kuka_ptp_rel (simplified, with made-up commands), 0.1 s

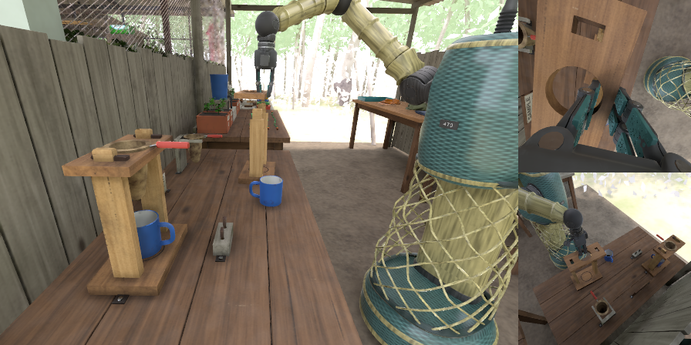R joints 156 41 16 102 132 68 143, 705 -417 1114, 2 0 -100, -85 52 -2, 24. Torso joints 598. Base. Camera 1170 537 1187, -40 -84 -36, -91 42 2

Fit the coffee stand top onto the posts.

PTP_REL {A1 0.12, A2 0.42, A3 -0.63, A4 1.17, A5 -0.49, A6 -0.92, A7 0.68}
GRIP(13.6)
SET_base({forward 0.3, left 0.0, turn_left 0.04})
